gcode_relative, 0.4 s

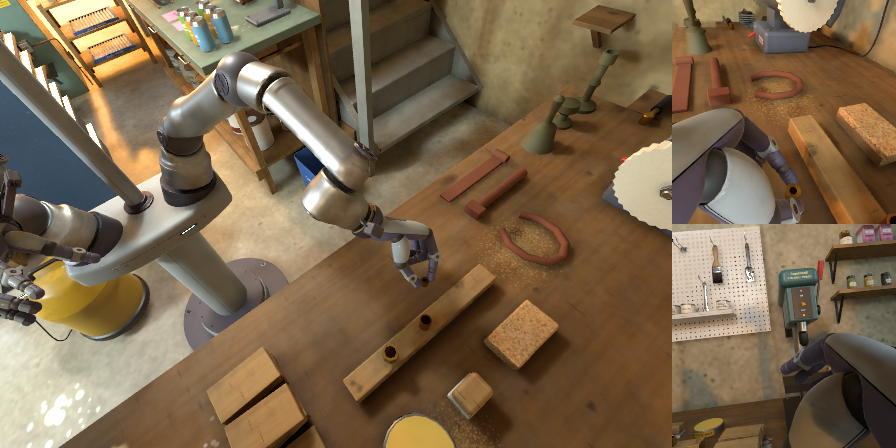R 424 -68 219, 66 56 -50, 74 -40 54, 106, tips 16 -12 136, 28 115 137, 6 116 138, -18 116 134. L 724 417 31, 60 -15 -78, -9 -99 12, 0, tips 17 -37 136, 24 -64 138, 6 -34 92, -11 -28 80. Camera 888 171 611, -53 27 -80, 60 79 -12

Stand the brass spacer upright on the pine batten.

T2 G91 G1 X43.8 Y14.5 Z31.9 A0.2 B-0.3 C-3.5 S0.0
T2 M100 (thumb) 0.5 -1.8 0.0
T2 M100 (index) 0.0 2.3 -0.2
T2 M100 (middle) 0.0 0.5 -4.0
T2 M100 (ring) 0.0 0.0 -2.8
